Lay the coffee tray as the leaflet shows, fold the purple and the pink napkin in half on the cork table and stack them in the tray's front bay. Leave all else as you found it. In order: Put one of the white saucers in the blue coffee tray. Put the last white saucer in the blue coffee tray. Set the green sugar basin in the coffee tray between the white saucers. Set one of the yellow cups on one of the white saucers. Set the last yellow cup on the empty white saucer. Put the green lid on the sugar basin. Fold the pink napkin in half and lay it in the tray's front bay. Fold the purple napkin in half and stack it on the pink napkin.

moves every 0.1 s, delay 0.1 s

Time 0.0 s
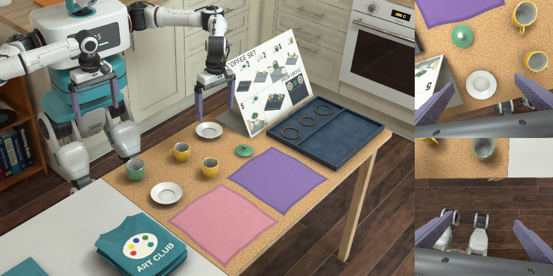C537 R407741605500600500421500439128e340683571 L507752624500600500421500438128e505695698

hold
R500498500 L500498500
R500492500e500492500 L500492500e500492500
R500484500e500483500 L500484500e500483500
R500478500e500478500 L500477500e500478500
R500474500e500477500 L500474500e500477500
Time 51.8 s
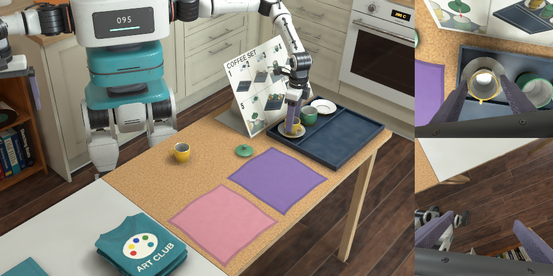C537 R353715569500600500404500473128e297671614 L581772635500600500543500590070e557678701

L481474485500498500500
L469482474500497500510
L462490467501498500500
Re501500500 L459497466501497500500e504500471
L456500467500497500500e504499469
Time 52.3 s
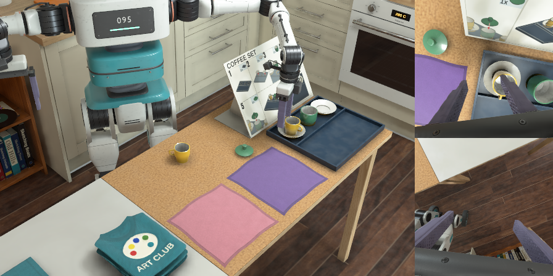C537 R353715569500600500404500473128e297671614 L571762626500600500541500591070e558678697

L455500469499497500500e502499470
L453501474500497501500
L451500478500497501500
L449500482500497500500
L448500485500497500500
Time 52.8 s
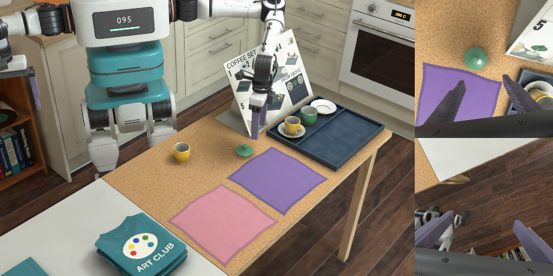C537 R353715569500600500404500473128e298671614 L543762608500600500535500594080e559678680

L447500489500498501500
L447500492499498501500
L447500493499497500500e492501469
L446500494500497501500e489500465
L446500494500497501500e486501463
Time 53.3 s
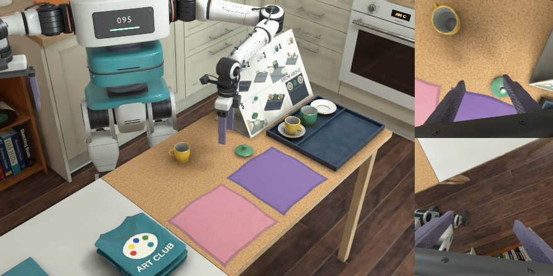C537 R353715569500600500404500473128e298671614 L514762602501600500530500595080e556680663

L446501495500497501500
L447501495500497500500
L449502495500498500500
L460507497500498501500
L474512498500498501500
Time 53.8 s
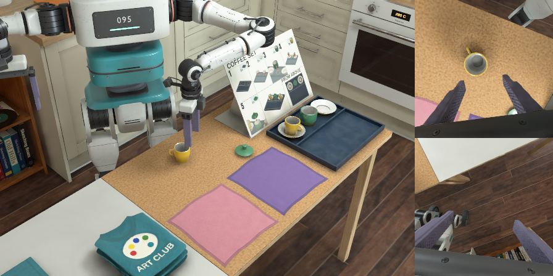C537 R353715569500600500404500473128e298671614 L485762599501600500525500597080e545682641

L488509499
hold
L500500500
hold
L500501499
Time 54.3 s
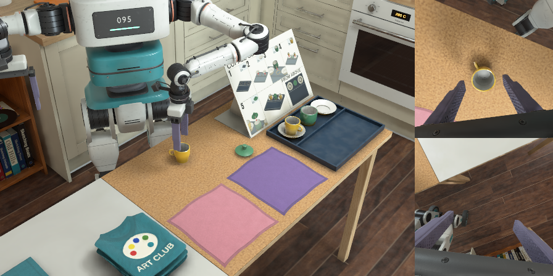C537 R353715569500600500404500473128e298671614 L478765598500600500524500597080e541685636

L502507499
L503514498e500502500
L502517498
L500517499
L500517500
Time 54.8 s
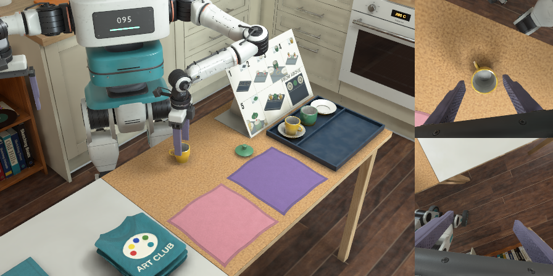C537 R353715569500600500404500473128e297671614 L479771598500600500524500597080e541686636

L500514500
L500508500
hold
hold
L500500500500500500460
L500500500500499500460
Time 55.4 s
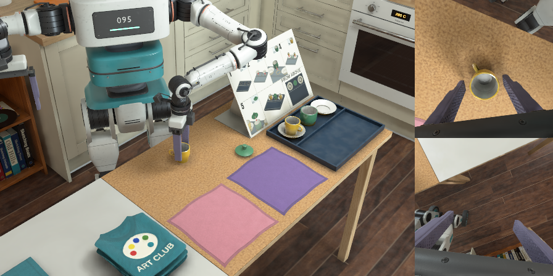C537 R353715569500600500404500473128e297671614 L478776598500600500524500597080e540689636

L500500500500500500460
L500500500500500500500
L500500500500500500460
L500500500500500500460
L500500500500500500490
L500500500500500500490
L500500500500500500490
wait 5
L500486500
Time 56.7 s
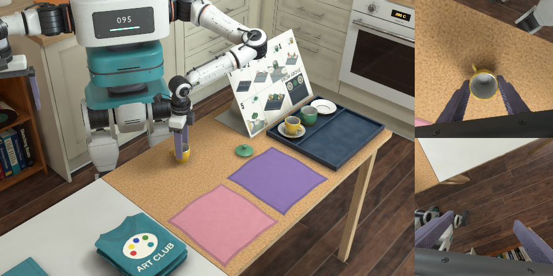C537 R353715569500600500404500473128e297671614 L478776598500600500523500597057e540689636

L501470500
L502457500
L505452501500499500500
L517461502500494500500
L530475503501488500500
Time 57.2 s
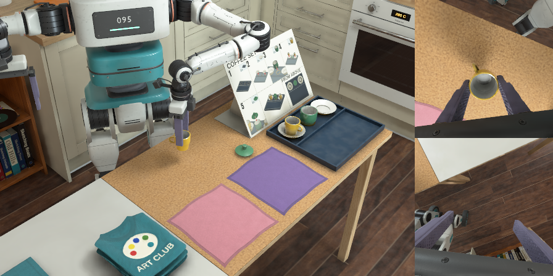C537 R353715569500600500404500473128e297671614 L480759598500600499523501597057e543681638

L540488504501484500500e520491530
L547496505500483500500e520493535
L549500506500482500500
L549500506500482500500
L549500505500482499500
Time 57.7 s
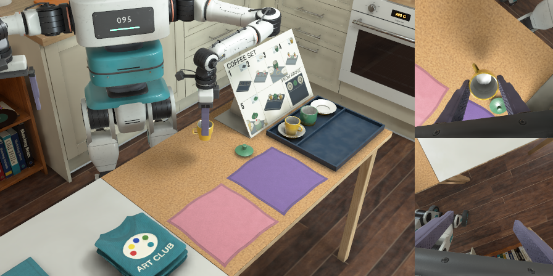C537 R353715569500600500404500473128e297671614 L501753600499600500494500600057e553677655

L549500505501482499500
L549500506501481499500
L548500508500482499500
L546500511499482499500
L545500513500482500500
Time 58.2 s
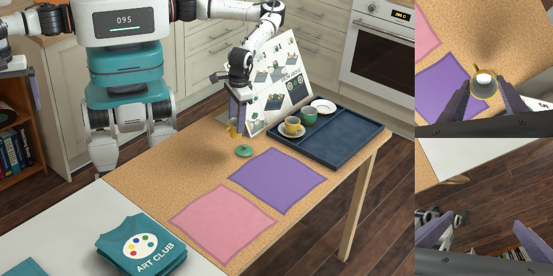C537 R353715569500600500404500473128e297671614 L528753604500600500460500592057e558678673

L544500516500482500500
L543500519500482499500
L541500522500482499500
L540499524500482500500
L539499527500482500500
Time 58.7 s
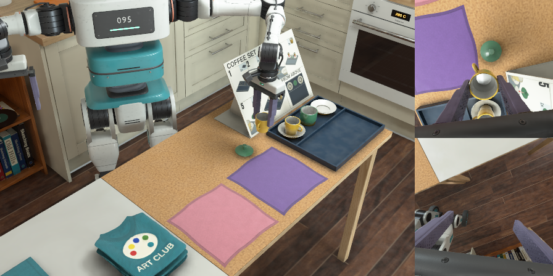C537 R353715569500600500404500473128e297671614 L552753614500600500431500572057e559677689

L537500530501482500500
L536500532501482499500
L536500533500482499500
L536500534500482500500
L536500534500482500500
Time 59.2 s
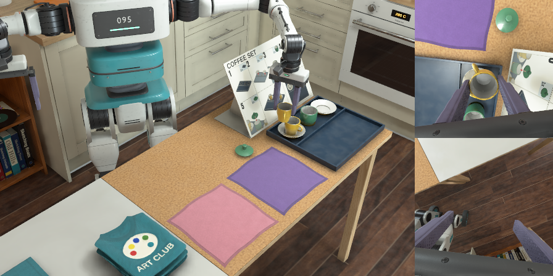C537 R353715569500600500404500473128e298671614 L573753631500600500410500544057e557676704

Re499500500 L536500533500482499500e494502518
L535500533500482499500e495502516
L535499533500482500500e496501512
L536500534501482500500e497500509
L536500534501482500500e498500506
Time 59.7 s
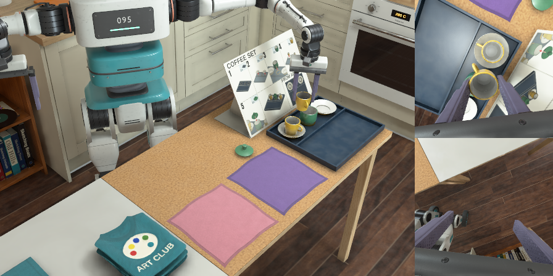C537 R353715569500600500404500473128e297671614 L592753650500600499401500511057e553676714

L536500534500482499500e498500504
L536500533500481499500e500500501
L534503532500481499500e501500496
L528511526501482499500e503500492
L521518520501483499500e503501490
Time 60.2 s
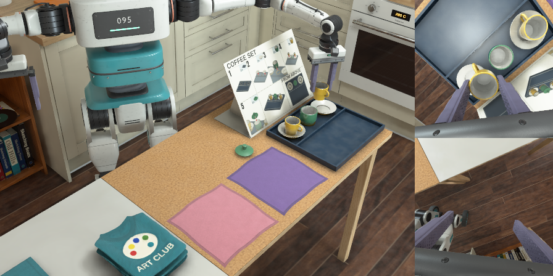C537 R353715569500600500404500473128e298671614 L612753668499600499403499475057e553677714

L513521512500486499500e503501491
L506519506500490499500e501501494
L502511501500495500500e501501496
L500503499
hold
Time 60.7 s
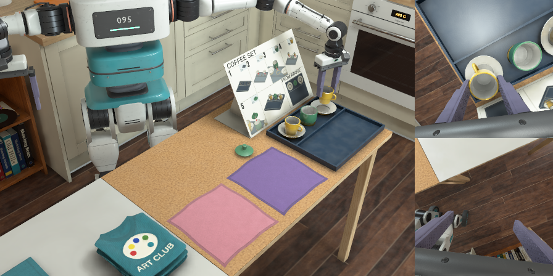C537 R353715569500600500404500473128e297671614 L618762674500600500411500454057e555677710

hold
hold
L500509501
L500518501
L500518500
L500513500
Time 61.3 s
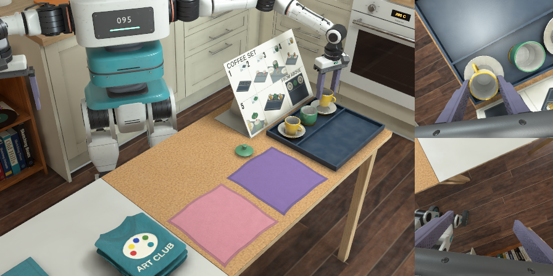C537 R353715569500600500404500473128e297671614 L618767675500600500411500454057e555677709

L499511501
L500509500
L500505499
L500502500
hold
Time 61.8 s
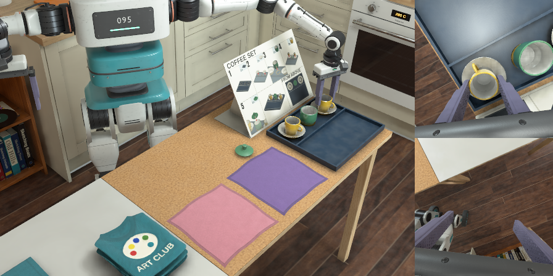C537 R353715569500600500404500473128e298671614 L618772675500600500411500454057e556678707

hold
L500500500500500500513
hold
hold
hold
hold
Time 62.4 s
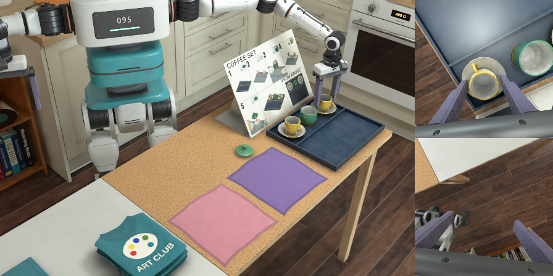C537 R353715569500600500404500473128e297671614 L618772675500600500411500454070e556678707

hold
L497487498
L493474493
L481474483
L469482471500500500474
L463490465
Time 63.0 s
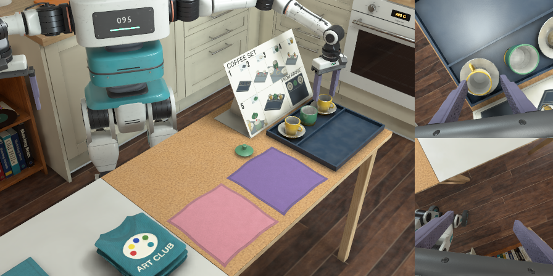C537 R353715569500600500404500473128e298671614 L614764671500600500411500454070e554677712

L461497463
L460500462
L459501461
L460501462
L460500462
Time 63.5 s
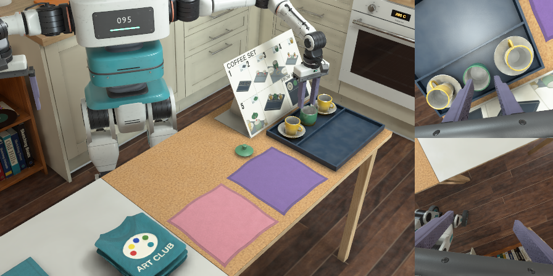C537 R353715569500600500404500473128e298671614 L593762650501600500411501454044e554676712

L460500462
L460500462
L460500462
L460500463
Re501500500 L460500463e505500468
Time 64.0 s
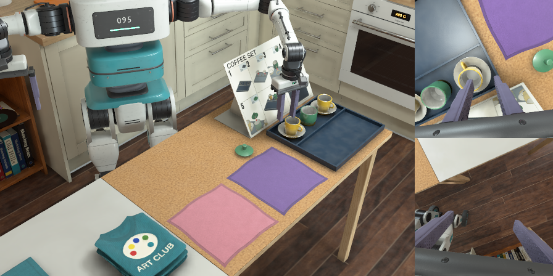C537 R353715569500600500404500473128e298671614 L571762629501600500411501454044e557677701

L458500464e504500465
L457500466e502501465
L455501471e500502466
L454505484e499501475
L456512497
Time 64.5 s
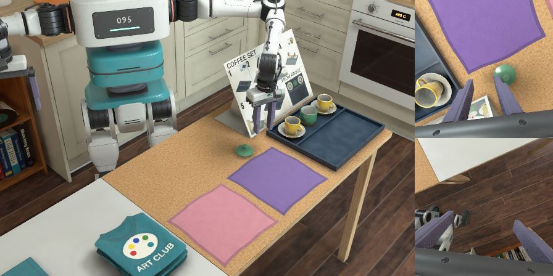C537 R353715569500600500404500473128e298672614 L548762610501600500411501454044e559678683

L471520502
L488524502
L497516501
hold
L500500501
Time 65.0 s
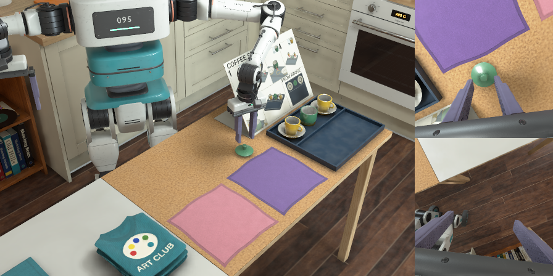C537 R353715569500600500404500473128e298671614 L535771609501600500411501454044e558681677

hold
L500502500
L501510499
L501518500
L500521500
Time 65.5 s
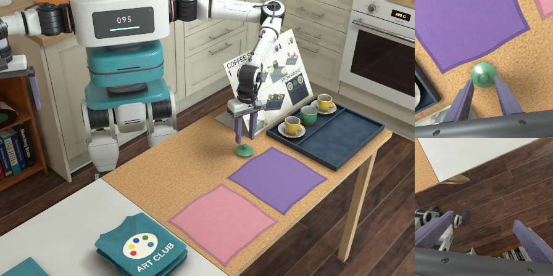C537 R353715569500600500404500473128e298671614 L535773610500600500411500454044e558681677

L500519500
L500511500
hold
hold
L500499500500500500460
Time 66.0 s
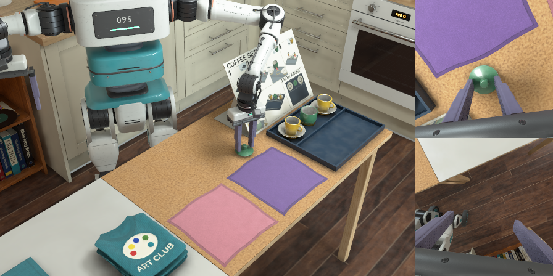C537 R353715569500600500404500473128e298671614 L535780610500600500411500454044e558684675

L500500499500500500460
L500500499500500500460
L500500500
hold
L500500500500500500475
hold
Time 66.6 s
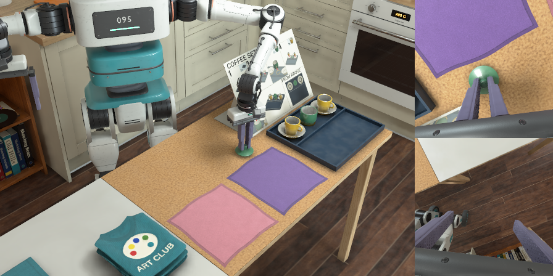C537 R353715569500600500404500473128e298671614 L535780610500600500411500454016e558684675

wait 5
L500487500
L500472500
L501459500
L503454499
L515459496e502487507
